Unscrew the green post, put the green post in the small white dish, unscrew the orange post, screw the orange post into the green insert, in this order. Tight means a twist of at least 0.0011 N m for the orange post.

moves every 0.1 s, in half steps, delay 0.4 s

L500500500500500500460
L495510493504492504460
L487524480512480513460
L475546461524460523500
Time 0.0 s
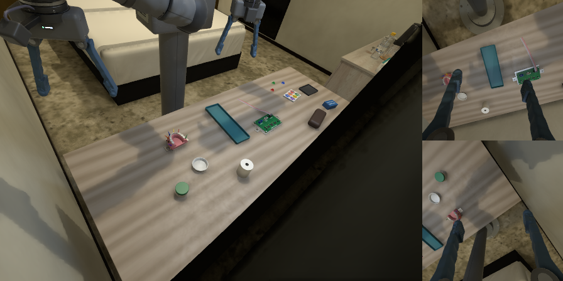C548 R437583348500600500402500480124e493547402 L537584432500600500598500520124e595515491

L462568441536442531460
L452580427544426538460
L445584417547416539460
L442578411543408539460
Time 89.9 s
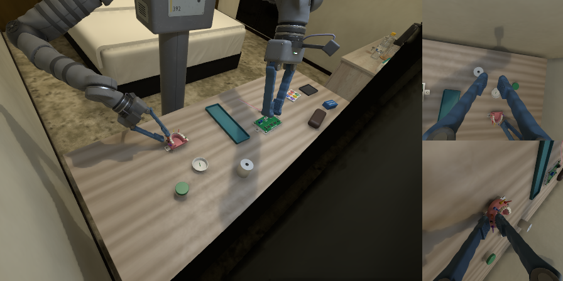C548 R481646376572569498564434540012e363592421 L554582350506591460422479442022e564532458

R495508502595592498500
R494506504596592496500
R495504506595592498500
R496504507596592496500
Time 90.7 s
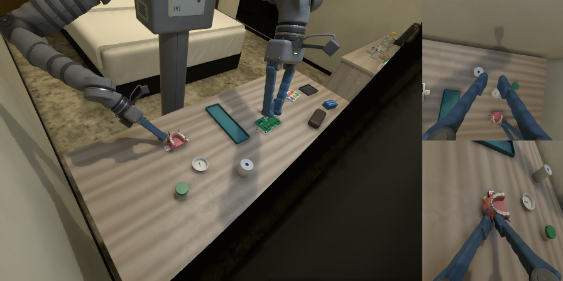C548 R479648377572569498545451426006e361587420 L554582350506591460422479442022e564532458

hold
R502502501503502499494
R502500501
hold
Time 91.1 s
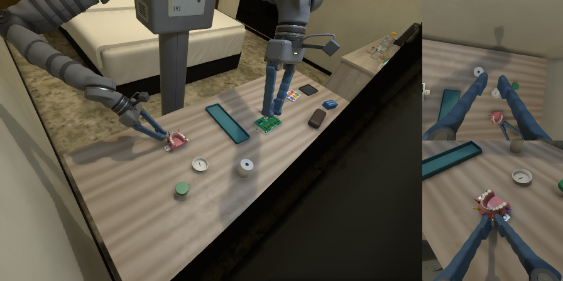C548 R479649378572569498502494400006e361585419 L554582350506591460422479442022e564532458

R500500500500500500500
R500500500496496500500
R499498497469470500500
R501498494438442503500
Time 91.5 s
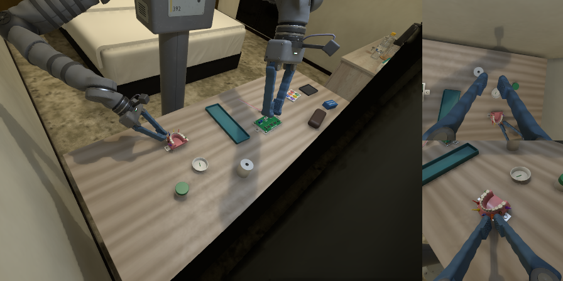C548 R479649378572569498501496400005e361585419 L554582350506591460422479442022e564532458

R502496492416420503500
R504496493407412503500
R504494493405408502500e507520508
R505494494405408502500
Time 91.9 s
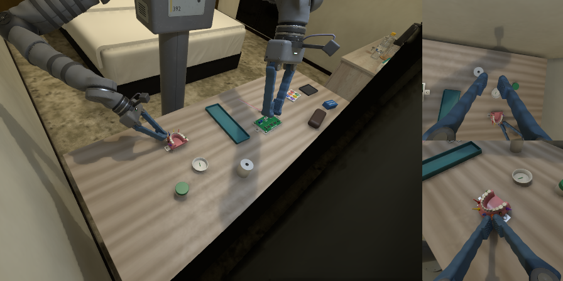C548 R479649378572569498510486401001e361586419 L554582350506591460422479442022e564532458

R504494496405408502500
R505494498405408502500
R505494498403408501500
R506494501408414501500
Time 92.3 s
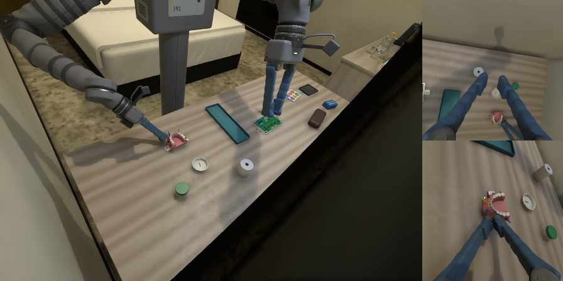C548 R480648376572569498558438447001e362589420 L554582350506591460422479442022e564532458

R504494502435438501500
hold
R500498500488488501500
hold
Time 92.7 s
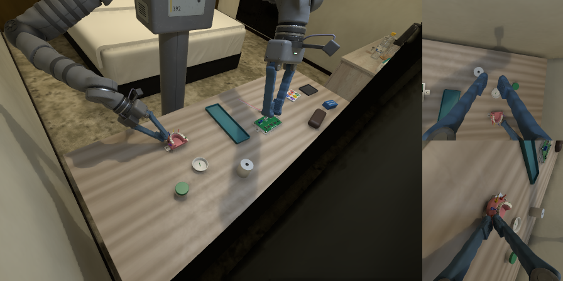C548 R481648376572569498569429512001e363591420 L554582350506591460422479442022e564532458

hold
hold
R498498499
R496496500500500500510
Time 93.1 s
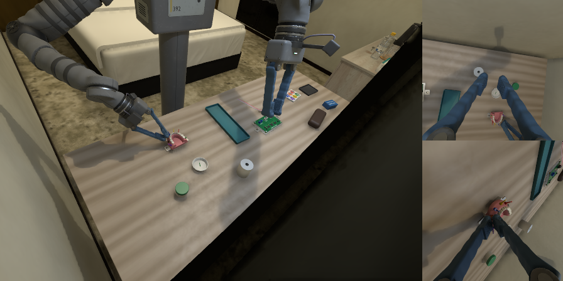C548 R481647376572569498564435541001e363592421 L554582350506591460422479442022e564532458

R496496500500500500506
hold
hold
R500500500504506500500
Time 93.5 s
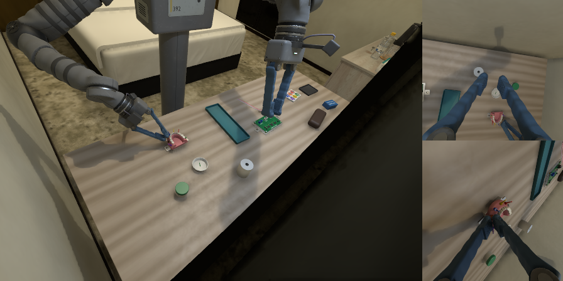C548 R481647376572569498564435541001e363592421 L554582350506591460422479442022e564532458

R498502499531530500500
R496504500562558497496
R494506499584580497500e495488497
R493506501593590497500e495488497
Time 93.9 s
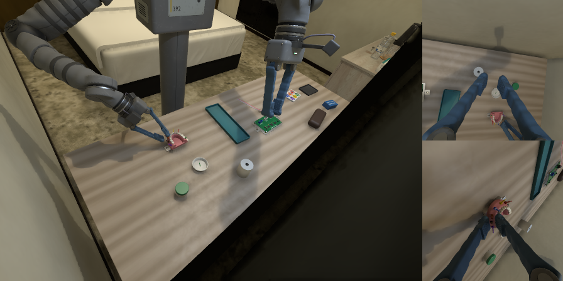C548 R481647376572569498564435541012e363591421 L554582350506591460422479442022e564532458

R494506504595592498500
R494506504595592498500
R496506504596592496500
R496506507596592496500
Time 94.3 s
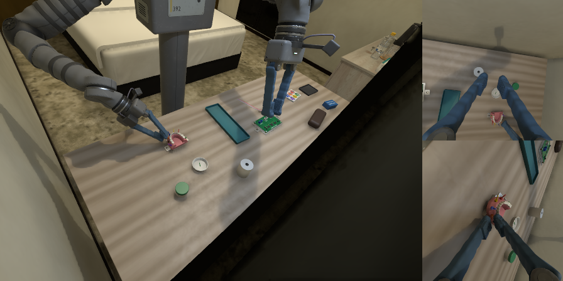C548 R480647376572569498569428494006e362590420 L554582350506591460422479442022e564532458

R498504508596592496500
R498502508590586498500
R501504507565562499500
R503504504
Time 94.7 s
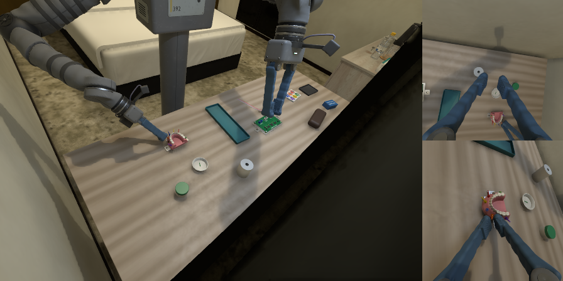C548 R479648377572569498539456419006e361586419 L554582350506591460422479442022e564532458

hold
R503502499503502499494
hold
hold
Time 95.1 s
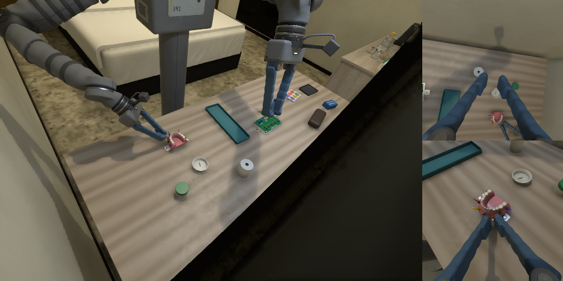C548 R479649378572569498502494400006e360584418 L554582350506591460422479442022e564532458

hold
hold
hold
R500498500496496500500
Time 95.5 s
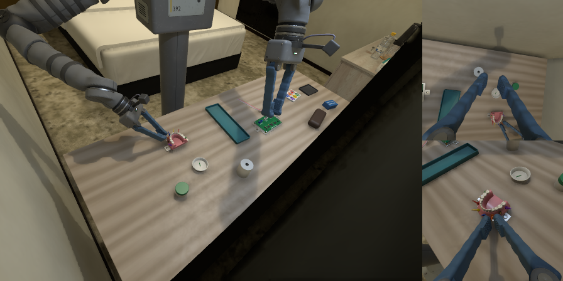C548 R479649378572569498501496400002e361584418 L554582350506591460422479442022e564532458

R499498497470470501500e502510505
R501498494438442503500
R502496492416420503500
R502496492407412503500
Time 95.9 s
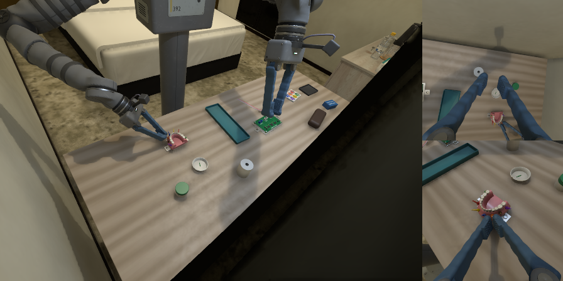C548 R479649378572569498501495400001e361584418 L554582350506591460422479442022e564532458

R504494493405408502500
R504494496405408502500
R504494496405408502500e506520510
R505492498405408502500e506522510
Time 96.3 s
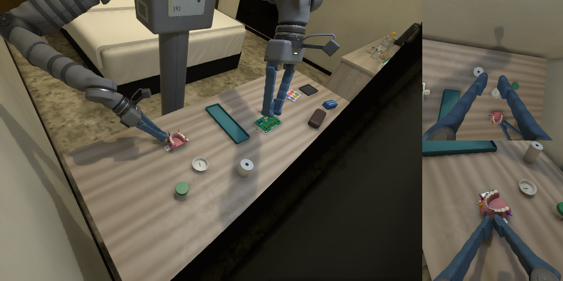C548 R479649377572570498539457419001e361587419 L554582350506591460422479442022e564532458

R504492500403408501500
R506492501408414501500
R504494502435438501500
hold
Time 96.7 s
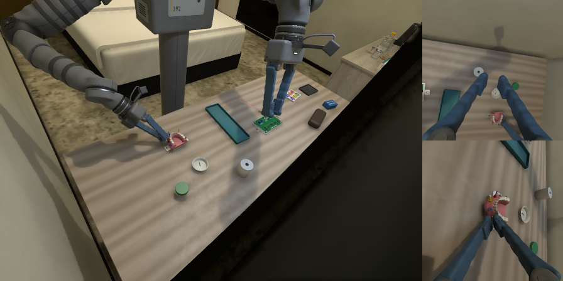C548 R480648376572569498567430473001e362589419 L554582350506591460422479442022e564532458

R500498500
hold
hold
R498500499500500500500
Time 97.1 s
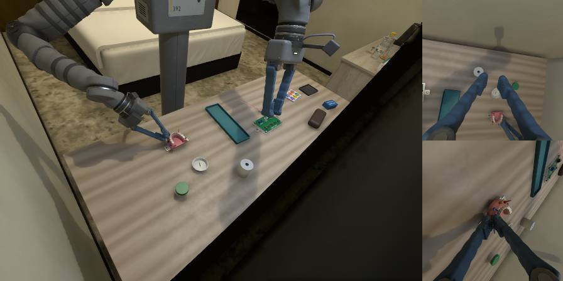C548 R481647376572569498564434539001e363592421 L554582350506591460422479442022e564532458

hold
hold
R497496501
R496494500500500500510
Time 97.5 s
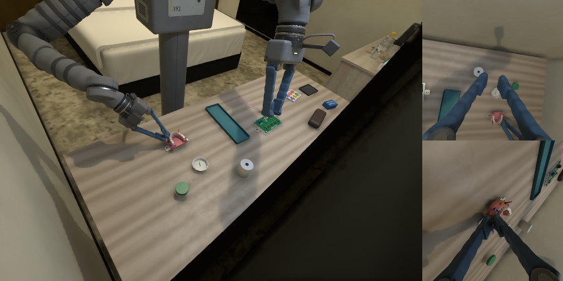C548 R481647376572569498564435541001e363592421 L554582350506591460422479442022e564532458

R496494500500500500506
hold
hold
hold
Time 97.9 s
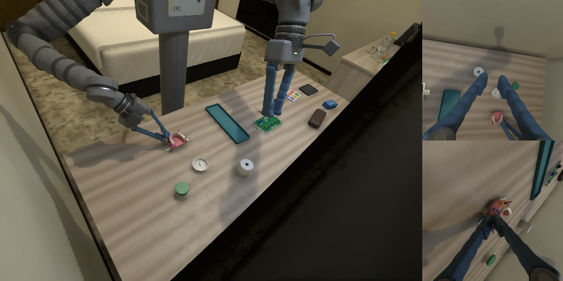C548 R481647376572569498564435541001e363592421 L554582350506591460422479442022e564532458

hold
R499500502
R496496500
R491492500504504500500
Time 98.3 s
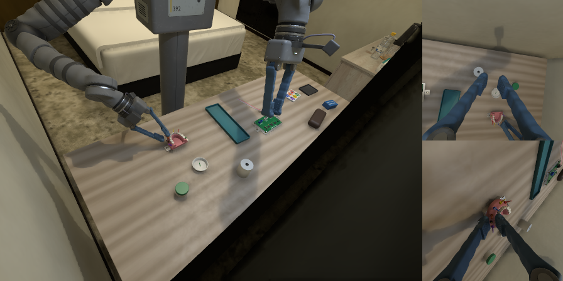C548 R481646376572569498564435541012e363591421 L554582350506591460422479442022e564532458

R488496501531530500500
R490500502562560497500
R494504504584584497500
R496504504594592495500
R497504505597596497500e494484495
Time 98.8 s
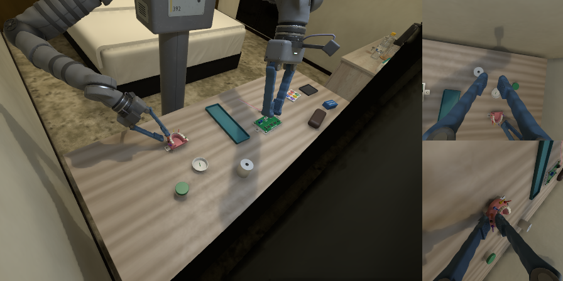C548 R480646376572569498565434539012e362590421 L554582350506591460422479442022e564532458

R497504505598596495500
R497502505597596497500
R500500504598594495500
R502498505598594495500
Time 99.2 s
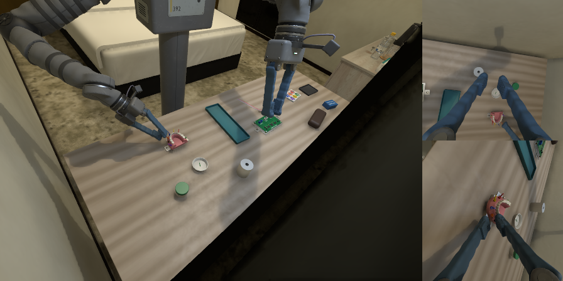C548 R479646377572569497568429483012e360587420 L554582350506591460422479442022e564532458

R503498504597596494500e498488495
R503498504597596494500
R501498503597596494500
R502498501599596494500
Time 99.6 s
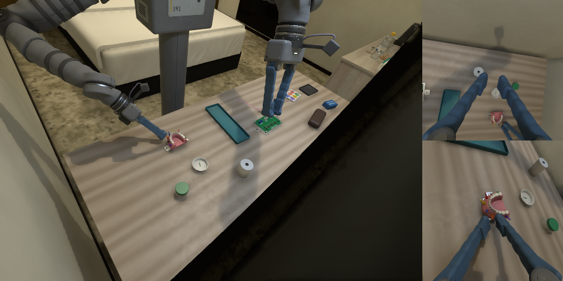C548 R478646378572569496531464412012e359583419 L554582350506591460422479442022e564532458

R501498498599596494500
R502498496597594493500e501494494
R500498496597594494500e500494496
R499498497597594493500e499496497
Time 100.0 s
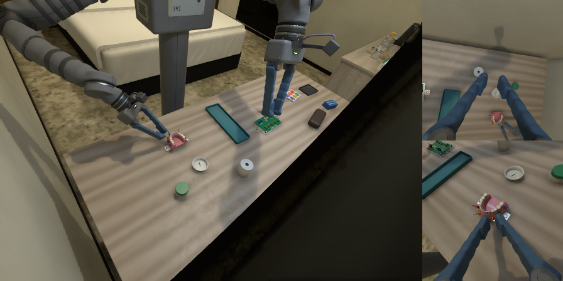C548 R479646378572569495482511402012e359582418 L554582350506591460422479442022e564532458

R497500496597596493496e499494497
R497502496597596493500e498494499
R497504496597596493500e499494497
R496504498597596493500e498494499
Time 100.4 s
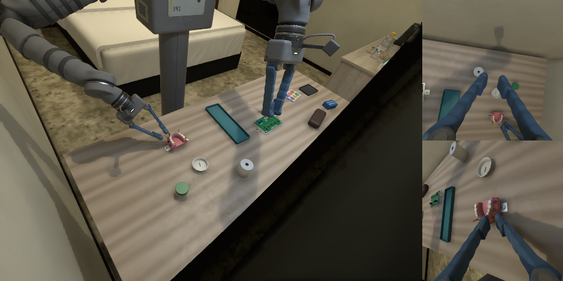C548 R479646378572569495439559447012e359580417 L554582350506591460422479442022e564532458

R496504500596596492500e498494499
R496504503596596492500e497496501
R498506504597596490500
R500508504597596490500
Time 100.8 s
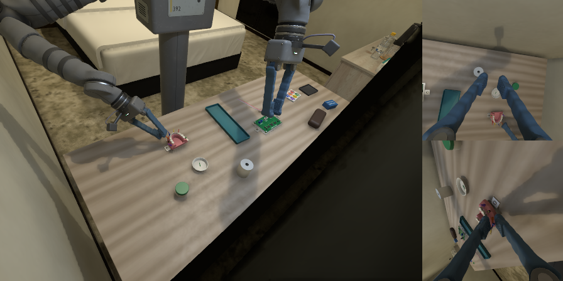C548 R478646377572569494433571524006e359579416 L554582350506591460422479442022e564532458

R501508507592590490500
R504510504566564493500
R510512503535534497500
R509510500
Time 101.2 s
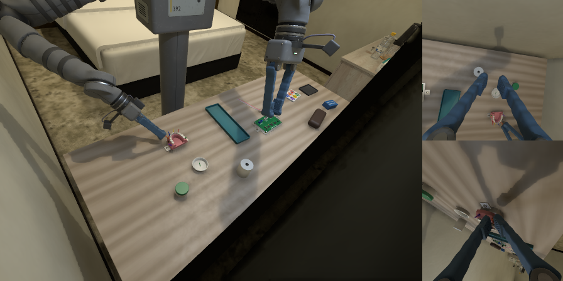C548 R478647377572570493469540586006e359578416 L554582350506591460422479442022e564532458

R507506499502504501494
hold
R500500500500500500500
hold
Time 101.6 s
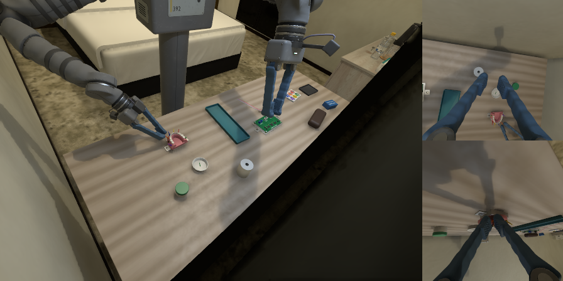C548 R478648378572569493509500600006e359580417 L554582350506591460422479442022e564532458

hold
hold
R498500499496494500500
R499500497470470503500
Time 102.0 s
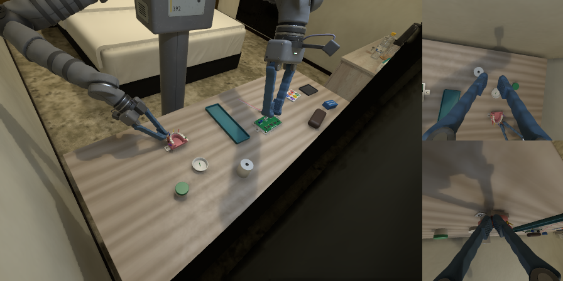C548 R479649378571570492511499599002e360582417 L554582350506591460422479442022e564532458

R501500494438440507500
R502498492415420509500
R502498492406410509500e504502497
R502496492404408508500e503504499
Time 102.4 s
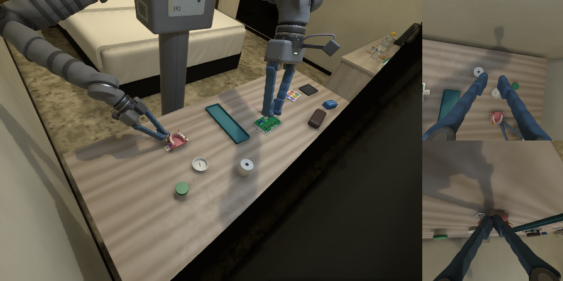C548 R479649378572569493510500599001e360581417 L554582350506591460422479442022e564532458

R504496493403406510500
R505494494403406510500
R504494496403408510500
R506494496403408510500
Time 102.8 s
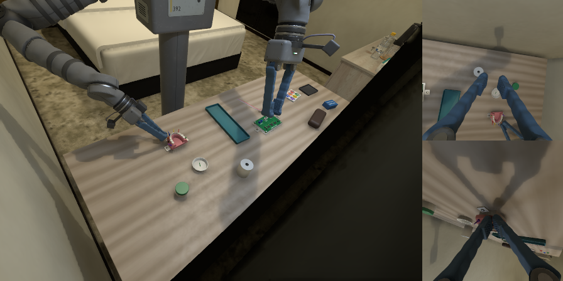C548 R479649377571570493471539587001e360581416 L554582350506591460422479442022e564532458

R507494499403408510500
R506494501403406510500e504502497
R505494503409412508500
R504496502435436505500
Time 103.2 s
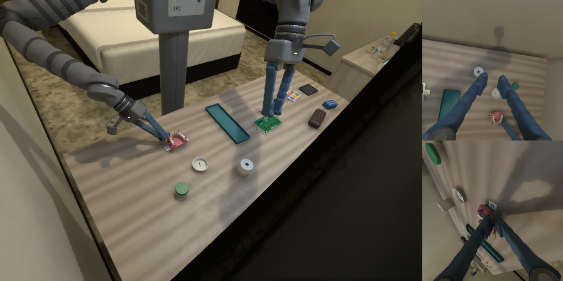C548 R480648376572570493434570527001e361581416 L554582350506591460422479442022e564532458

hold
R497496501
R496494500
hold
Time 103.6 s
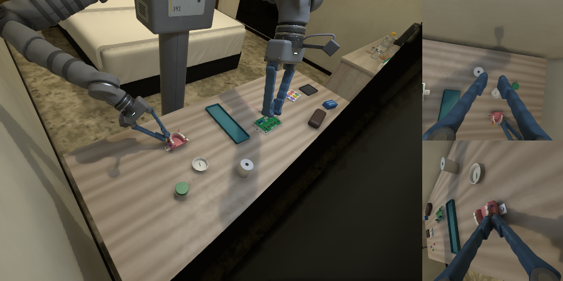C548 R481647376572569493439557445001e361581415 L554582350506591460422479442022e564532458

R494494499
L500498500
hold
hold
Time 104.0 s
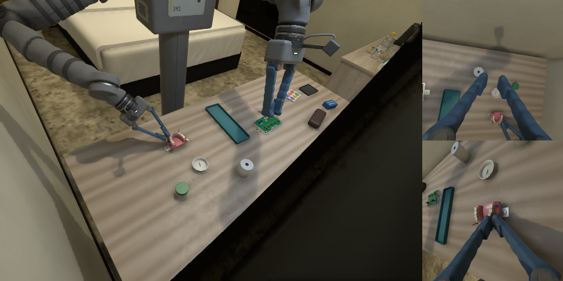C548 R481647377572569493445551434001e361581415 L554582350506591460422479442022e564532458

hold
R498496499
R500498500504504502500
R499500497522522500500
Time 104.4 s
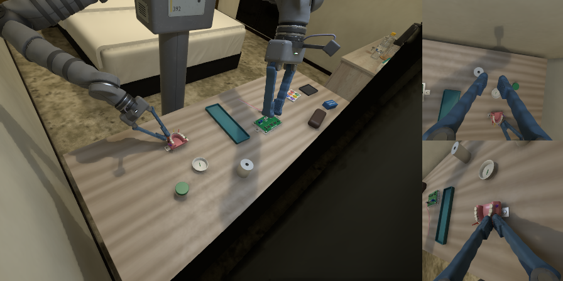C548 R481647377572569493445551434001e361581415 L554582350506591460422479442022e564532458

R497502496540540495500
R497502496538536496500 L500500500
R498500499521522497500
R496498498
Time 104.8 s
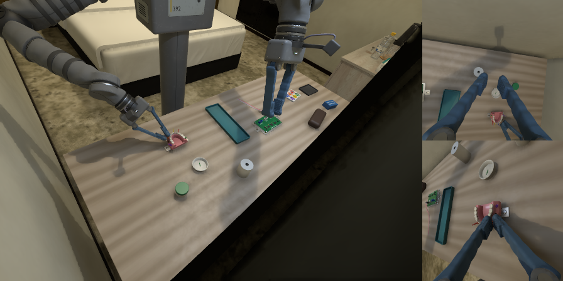C548 R481647377572569493444551434001e361581415 L554582350506591460422479442022e564532458

R496494500503502499510
R496494500500500500506
R496494500500500500500
hold
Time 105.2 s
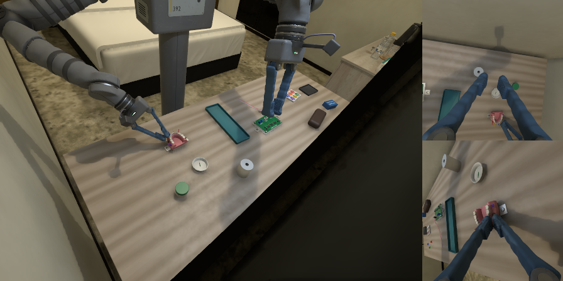C548 R481647376571570493435562456001e361581415 L554582350506591460422479442022e564532458

hold
hold
R500502500505504498500
R498504499533532496500
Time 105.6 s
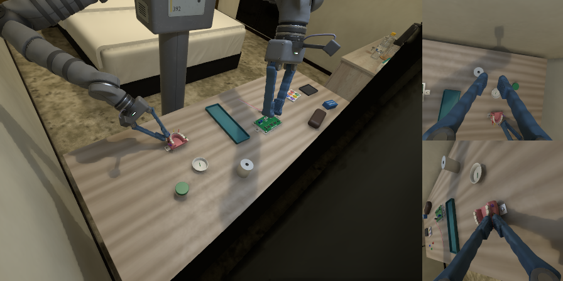C548 R481647376572569492435563457007e361580415 L554582350506591460422479442022e564532458

R496506500565564495496
R494506499589586491500e497504505
R493506501598594491500e496504507
R494506504601598490500
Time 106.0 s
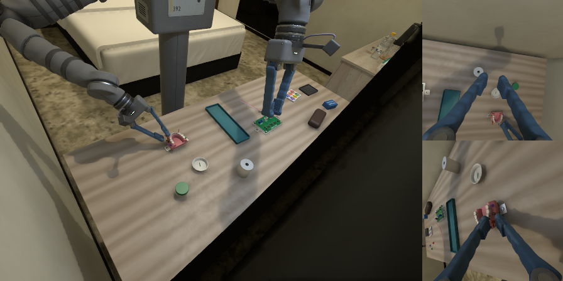C548 R480646376572569493435563458012e360579415 L554582350506591460422479442022e563532458

R494506504601598490500
R495506506601600490500
R496504507602600488500
R498502508602600488500
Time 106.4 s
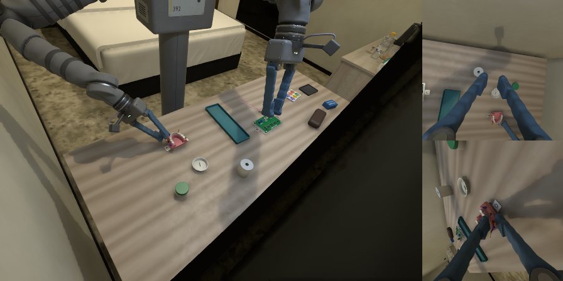C548 R479647376571570493434570528012e360580416 L554582350506591460422479442022e564532458

R500502509597594490500
R502504505568566494500
R503506504538534496500
hold
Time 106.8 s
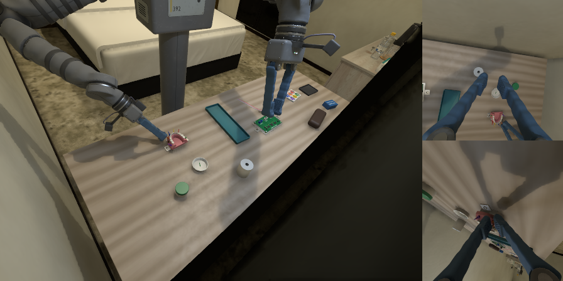C548 R479648377571570493468542585006e360579416 L554582350506591460422479442022e563532458

R502502501503504499494
hold
R502500501500500500500
hold
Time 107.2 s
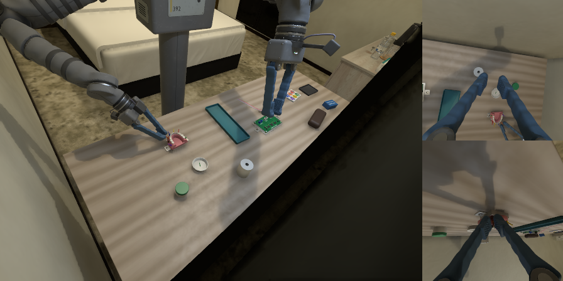C548 R479649378571570493509501600006e359580416 L554582350506591460422479442022e563532458

R501500498496494500500
R500500496469470505500e502506501
R501500494438440507500
R502498492415418509500
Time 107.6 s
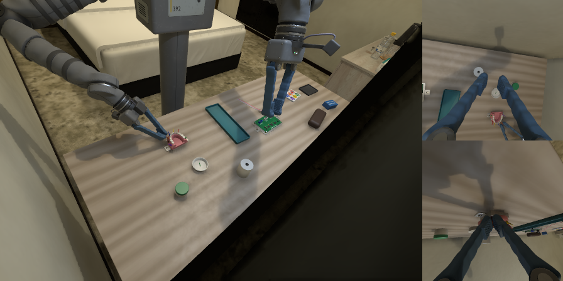C548 R479649378572569492511499599001e359580417 L554582350506591460422479442022e563532458

R502498492406410509500
R504496493404408508500
R505496494404408508500
R505494494403406510500e504504497
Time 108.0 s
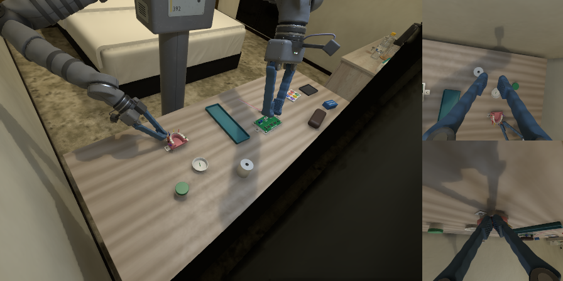C548 R479649378571570493496514599001e360581416 L554582350506591460422479442022e563532458

R506494496403406510500
R505494498403406510500
R506494501403408510500
R506494501403408510500
